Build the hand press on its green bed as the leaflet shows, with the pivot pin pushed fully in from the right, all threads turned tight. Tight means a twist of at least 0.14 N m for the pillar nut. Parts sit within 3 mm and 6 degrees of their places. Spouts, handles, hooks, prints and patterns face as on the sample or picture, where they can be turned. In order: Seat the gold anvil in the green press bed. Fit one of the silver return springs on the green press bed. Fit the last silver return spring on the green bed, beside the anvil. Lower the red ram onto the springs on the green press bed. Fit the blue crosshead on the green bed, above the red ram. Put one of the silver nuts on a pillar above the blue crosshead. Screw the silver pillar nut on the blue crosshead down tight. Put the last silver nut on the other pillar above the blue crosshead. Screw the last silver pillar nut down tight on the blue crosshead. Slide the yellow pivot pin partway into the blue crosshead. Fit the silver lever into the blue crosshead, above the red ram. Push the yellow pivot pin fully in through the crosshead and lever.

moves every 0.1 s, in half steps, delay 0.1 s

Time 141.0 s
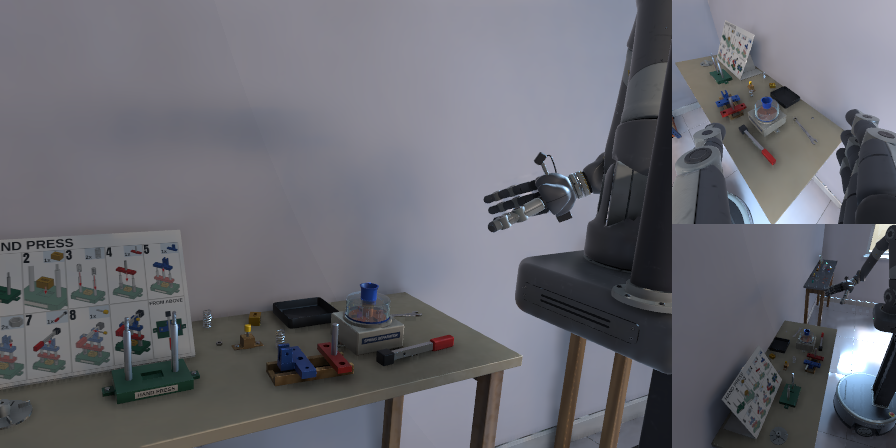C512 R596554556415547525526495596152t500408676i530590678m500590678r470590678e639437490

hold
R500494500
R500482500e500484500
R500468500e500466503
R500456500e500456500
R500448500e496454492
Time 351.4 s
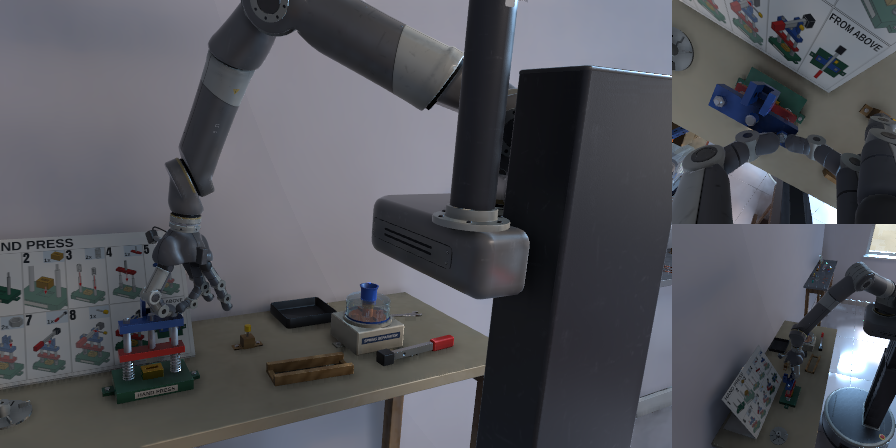C512 R423602499489599499563507577006t500482658i530613667m500511659r470610668e477458456

R499502504493570500500
R501502506497532500500t500508496i500501499m500490495r500494503
R501502506500508500500t500509495m500489494r500495503
Ri500502498r500495503
Rm500488494r500495503
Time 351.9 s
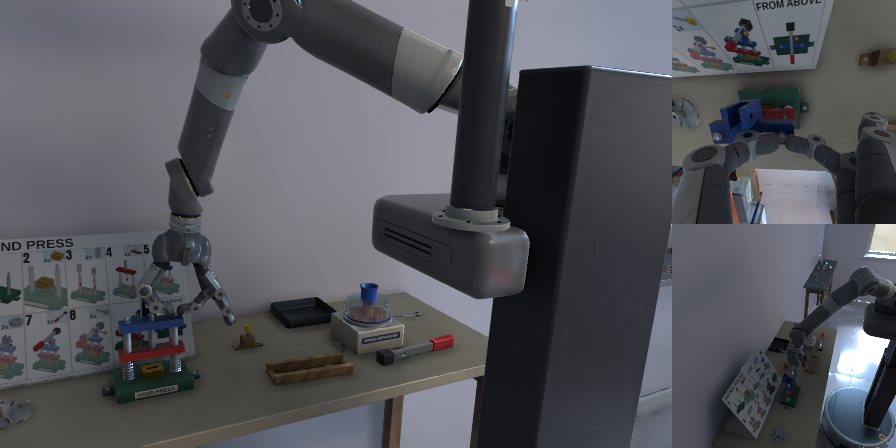C512 R423602499489599499592510538006t500482658i530608671m500511659r470603672e475461450

Rt500505497i500502499m500494497r500499500
Rt500499500i500502498m500499500r500503498
R500502507503480500500t500498500i500503498m500501500
R500502507507442500500t500497500m500503500
R499502504509416502500t500496500m500505500
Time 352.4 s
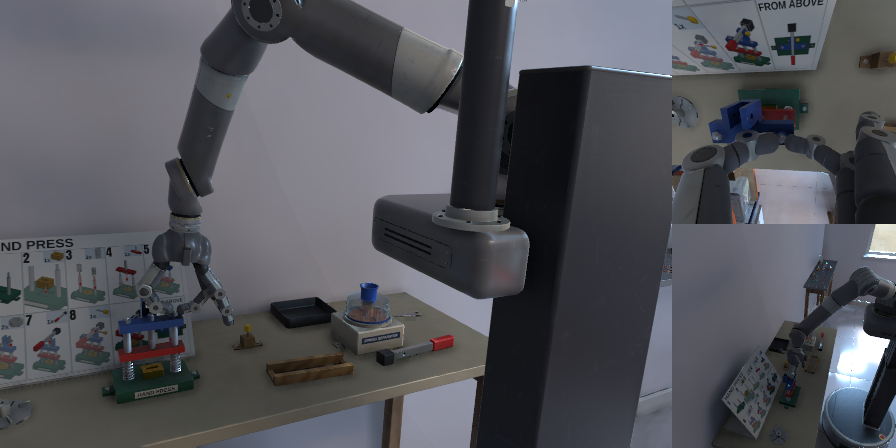C512 R422602499490599499590510543006t500481658i530604673m500511659r470602672e475460450

R502502501509410502500
R500500500510410500500t500497500
R500500500510410500500
R498500499509410502500t500500501i500506496m500502500r500504498
R499498502509410502500t500502500i500508495r500511493
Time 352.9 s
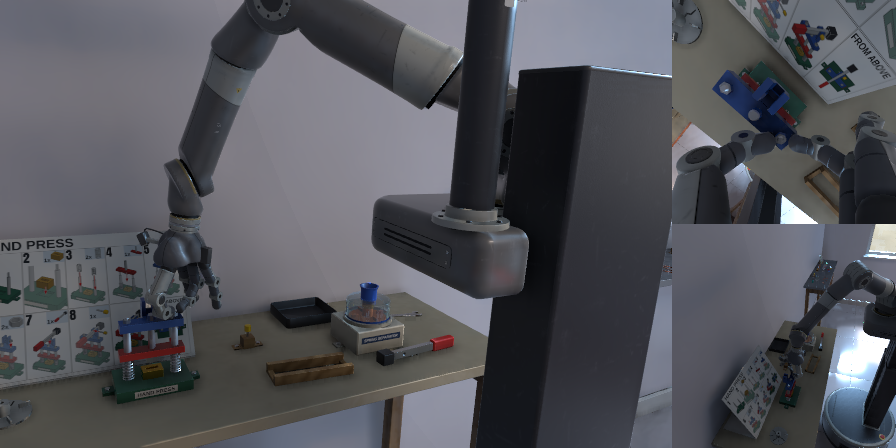C512 R422602499489599500518502598015t500477658i530605672m500516659r470603672e479456463

R499498502507432500500i500513490r500516490
R500500500503468500500i500510493r500516489
Ri500509493r500511492
Rt500501500i500509492r500506495
Ri500507494
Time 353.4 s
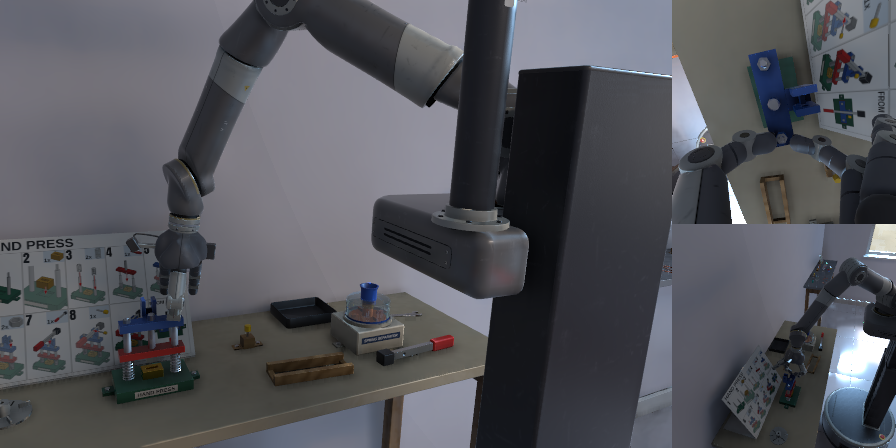C512 R422602499489599499477498597015t500479658i530617664m500517660r470621660e480455467

R502500501503480500500t500505500i500506495m500496501r500502498
R500500500507444500500e505498516
R499500502507418500500t500500499m500495500r500501499
R499500502509410502500t500498500m500495500
R499500502507432500500t500501499i500499501m500497498
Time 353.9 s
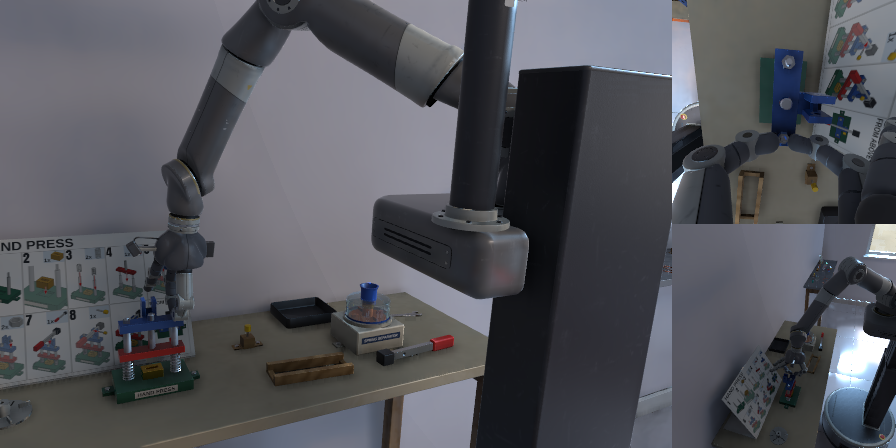C512 R422602499490599499443495582009t500482658i530625657m500514660r470624657e482455471

R501498498503468500500t500504499i500497503m500497498r500496503
R500500497497514500500i500496504m500496497r500494505
R501500498493558500500i500495504r500494505
R501500498491582498500r500495504
R500502500491590498500i500498501r500495504
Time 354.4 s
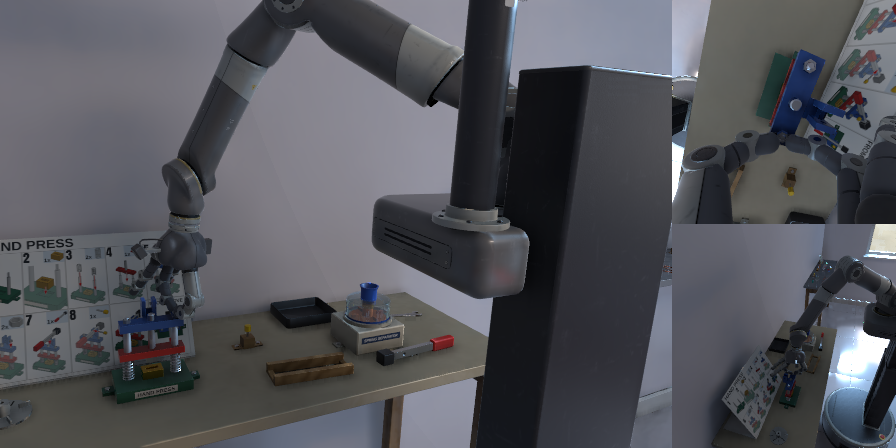C512 R422602500489599499434494575006t500482658i530621661m500512659r470619661e482454473

R500502500491592498500i500501499r500495504
R500502500490592500500t500504498i500502498m500495498r500495504
R499502502492590501500t500505498i500503498m500494498r500495503e485510456
R499502502491590498500i500502498r500495503
R499502502491590498500t500506497i500502499m500493498r500495503
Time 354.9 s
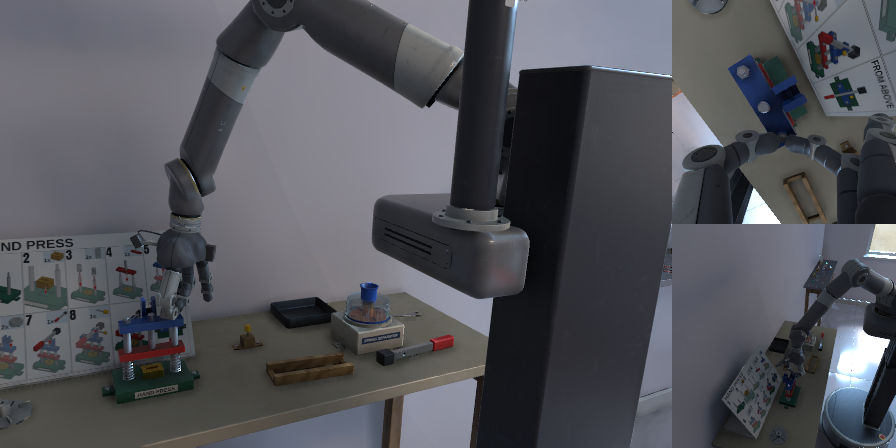C512 R422602499489599499515503599006t500482658i530613667m500512659r470612667e479456462

R500502503491590498500
R500502503491590498500t500507496i500501499m500492496r500496503
R500502503491592498500i500499501m500492496r500495503
R499502504494570501500t500508495i500497502m500491495r500495503
R501502506497532500500i500495503m500490495r500495503
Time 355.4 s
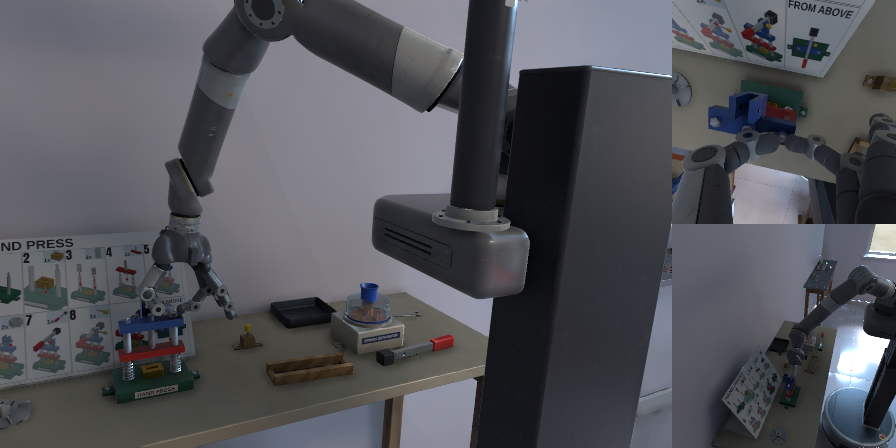C512 R423602499490599499585510552006t500482658i530614666m500511659r470606670e475460451

Rt500509495r500495503
Ri500495503m500489494r500495502
Rt500510494i500493504m500488494r500496502
Rt500505497i500497502m500494497r500499500
Rt500499500i500502499m500499500r500503499
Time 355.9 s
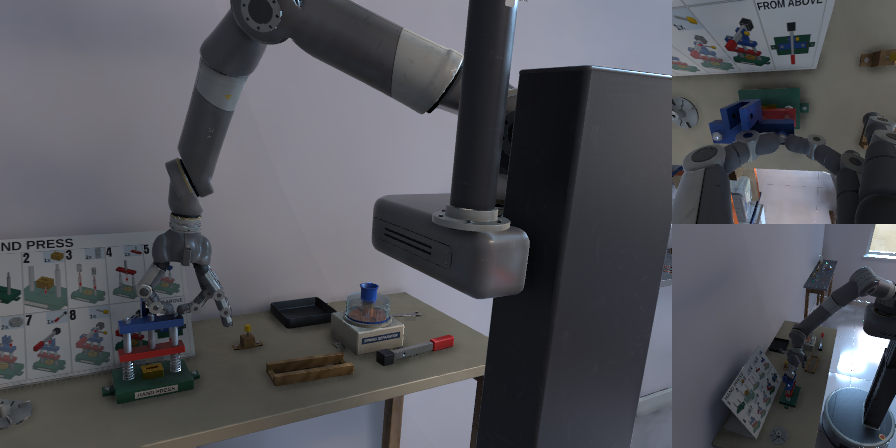C512 R423602499489599499592510539006t500482658i530607670m500511659r470599674e475461450

R500502507503478500500t500498500m500501500
R500502507507442500500t500497500m500503500
R499502504510418500500t500496500m500505500
R500502500510410500500i500501499
R501502498509408502500
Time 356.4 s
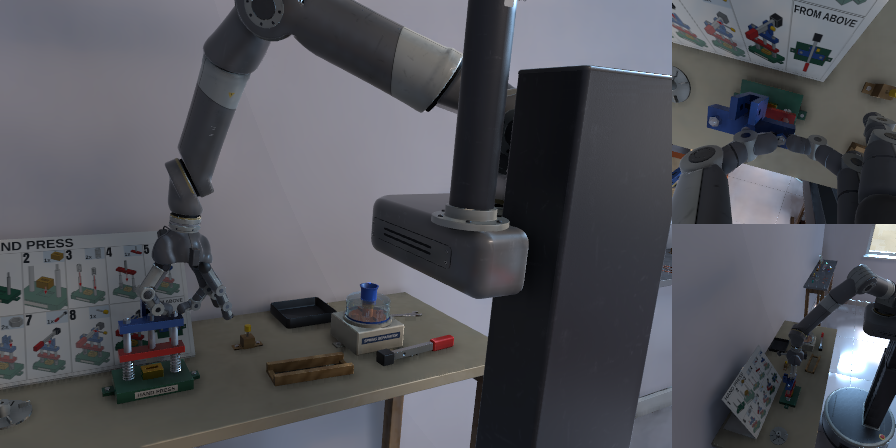C512 R422602500490599499571508570011t500479658i530608670m500513659r470602673e476459454

R500500500509410502500t500498500
R499498502510410500500t500501500i500507495m500502500r500509494
R497498500510410500500i500511492r500515490
R498498499507430500500t500502500i500512491r500516489
R500498500502468501500i500509492m500501501r500514490
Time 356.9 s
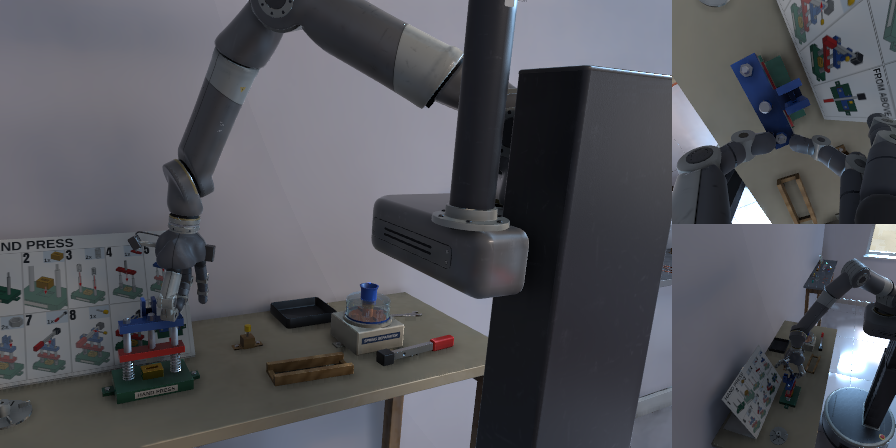C512 R422602500490599500491499600016t500478658i530614666m500517659r470608669e479456465

Ri500506495r500510492
hold
hold
R500502500504462501500t500505500i500501499m500495500r500502498
R502500501508422499500
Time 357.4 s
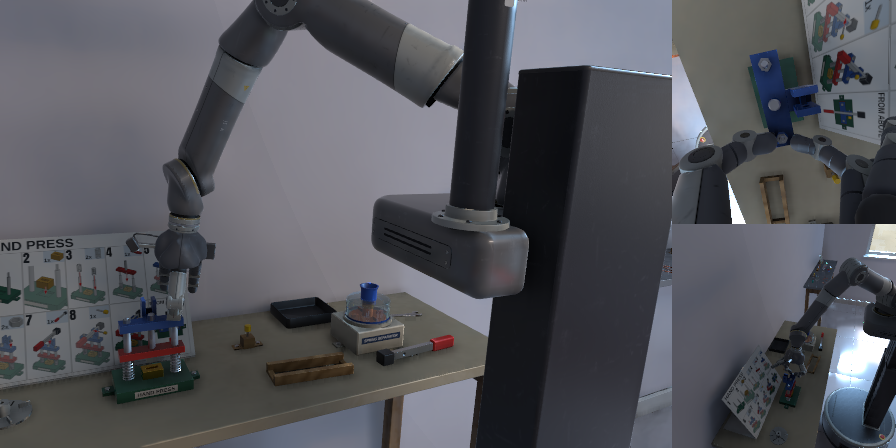C512 R422602499489599499476498597015t500479658i530624657m500518660r470623658e480455467

R500500503510410500500m500495500
R499500502509416502500t500499500m500495500
R499500502504450501500t500500499m500499499
R500500500500490500500t500502498i500497503m500495497r500497503
R501500498496538499500i500494505m500496497r500495504
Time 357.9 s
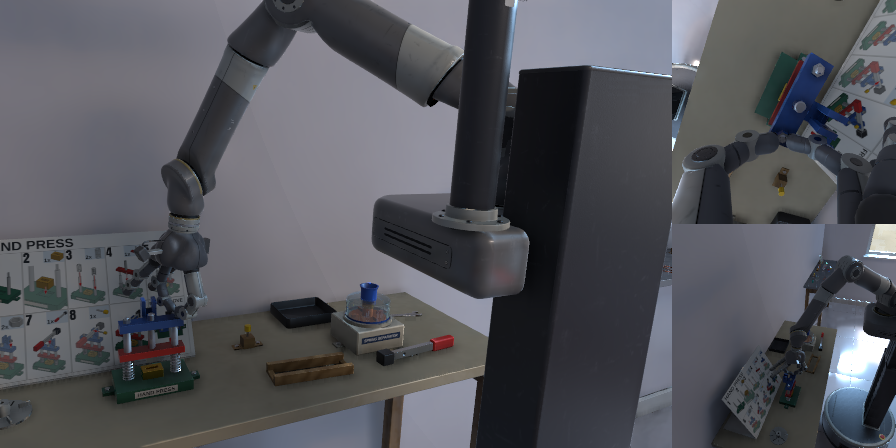C512 R422602500489599499420492560008t500481658i530625657m500513661r470625657e483454475

R502500501493574500500t500504499i500493506r500494505
R500500500491588498500i500494505r500493505
R500502500491590498500i500494504m500496499r500495504
R500502500490590500500t500504498i500494504m500495498r500495504e485508459
R500502500490590500500t500505498i500494504r500496504
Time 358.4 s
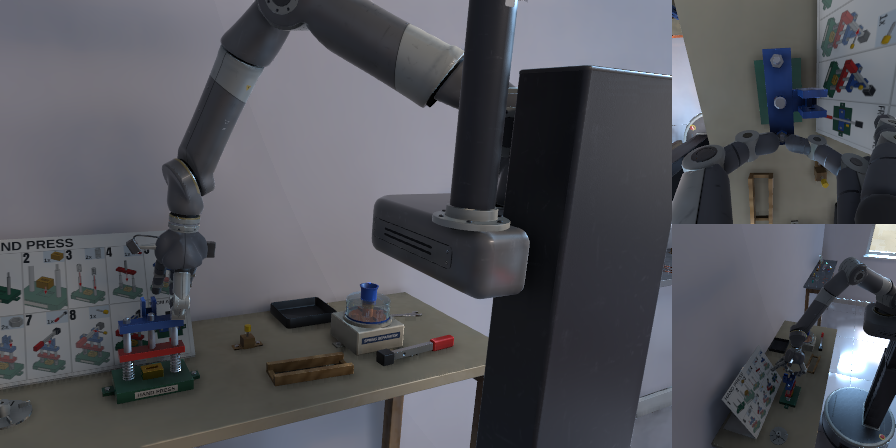C512 R422602500490599499471498596006t500482658i530617663m500512659r470617663e480455468

R500502500491590498500t500506497i500495504m500494498r500494504
R499502502491590498500i500495504m500493497r500493505
R499502502493588500500t500507496i500495503r500496503
R500502503493590500500i500496502m500492496r500494503
R500502503491590498500t500508496i500496502m500491496r500496502
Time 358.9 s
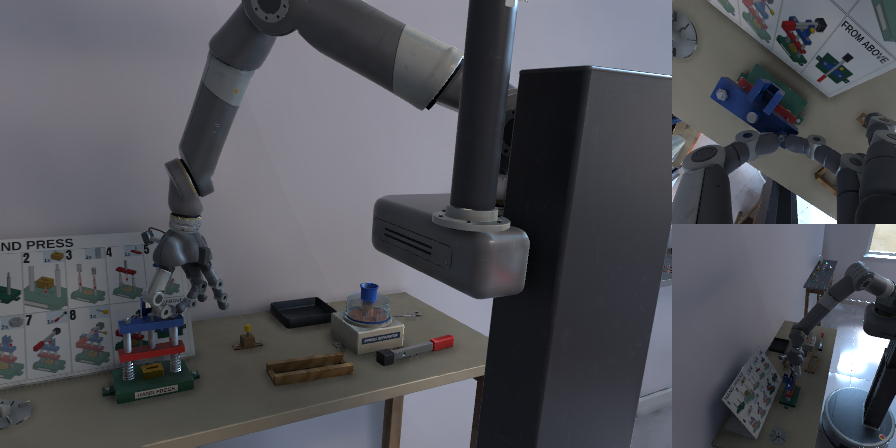C512 R422602499489599499561507579006t500482658i530608670m500511659r470610669e476459454

R500502503491584498500i500495503
R499502504496552499500t500509495i500495503m500490495r500495503
R501502506i500494503m500489495r500494503
Ri500495503m500488494r500493504
Rt500510494i500495502r500494503
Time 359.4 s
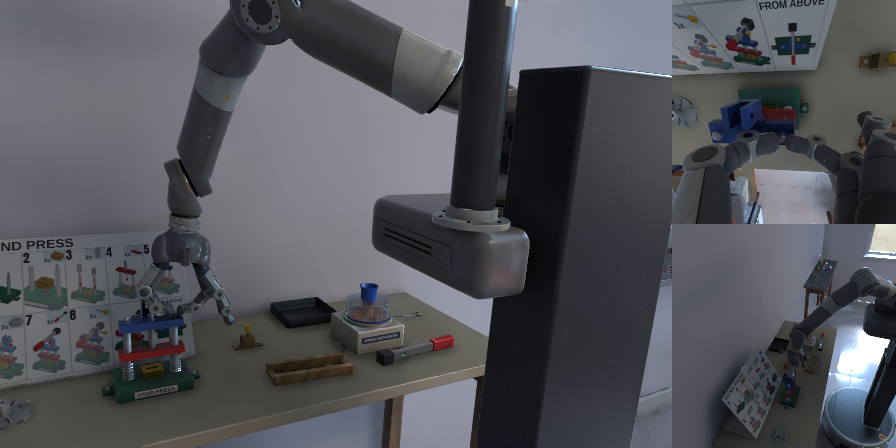C512 R422602499490599499591510540006t500483658i530601673m500511659r470601673e475461449

Rt500507496i500497501m500491496r500497501
Rt500503499i500501499m500497499r500501499
R501504506500492500500t500499500i500504498m500501500r500504498
R500504507504460501500t500498500m500502500
R501502506509426502500t500496500m500504500r500502499
